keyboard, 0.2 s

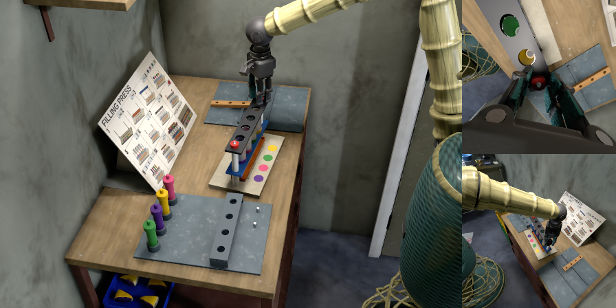R 63 945 1365, 0 100 0, -47 0 88, 34. Camera 1140, -2 66 75, 100 3 0

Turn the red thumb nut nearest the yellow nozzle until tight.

> q20
